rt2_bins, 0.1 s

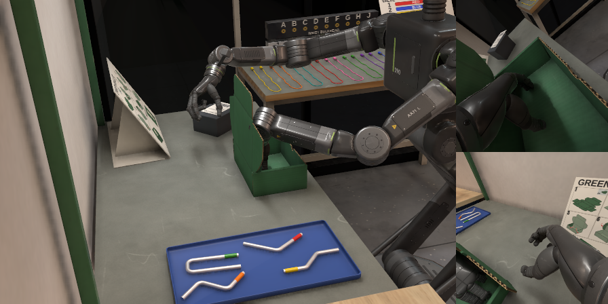R 660 -176 1006, -10 61 -79, 98 21 4, 56, tips 15 11 124, 24 82 125, 6 82 125, -10 40 67, -22 39 59. L 530 -34 866, 1 -1 -100, 0 100 -1, 82, tips 15 3 124, 24 -95 125, 6 -94 125, -10 -40 66, -22 -39 60. Base. Camera 897 1403 1646, -16 -88 -44, -98 21 -6

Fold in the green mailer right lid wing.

0 118 128 129 128 128 128 107 128 128 128 128 128 128 128 128 128 128 128 128 128 128 128 128 128 128 128 128 128 76 128 128 128 128 128 128 128 128 128 128 128 128 128 128 128 128 128 128
